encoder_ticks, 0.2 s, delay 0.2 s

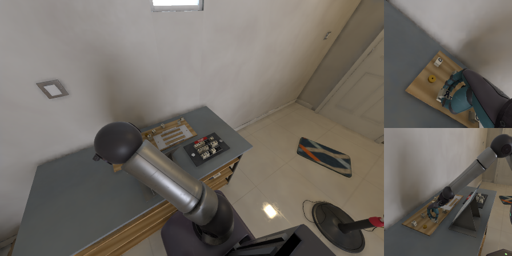R joints -38 47 -15 90 -32 13 60, 615 243 824, 0 0 -100, 100 0 0, 18, tips 15 30 124, 24 62 125, 7 63 125, -10 40 62, -21 39 56. Torso joints 628. Base. Head -31 44. Camera 13 113 1517, 61 -37 -70, -51 -86 0
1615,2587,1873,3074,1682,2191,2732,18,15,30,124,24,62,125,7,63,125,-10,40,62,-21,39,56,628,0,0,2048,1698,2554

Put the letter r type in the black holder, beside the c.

1691,2503,1897,3168,1664,2157,2676,3,16,42,120,23,55,124,6,57,123,-10,40,58,-21,40,53,629,0,0,2048,1698,2554
